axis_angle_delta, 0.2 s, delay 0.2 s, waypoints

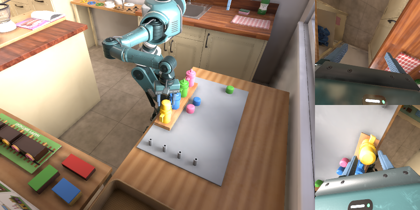R 229 -589 157, 0 -1 -100, -91 -42 0, 60. L 430 416 341, 0 0 -100, 0 100 0, 110. Base. Camera 400 -1276 791, -22 70 -68, 95 30 0

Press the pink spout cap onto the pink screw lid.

right position: 3.5 4.4 3.9; rotation: 0.00 -0.01 1.00 15.9
left position: 0.0 0.0 0.0
base: 0.0 0.0 0.0
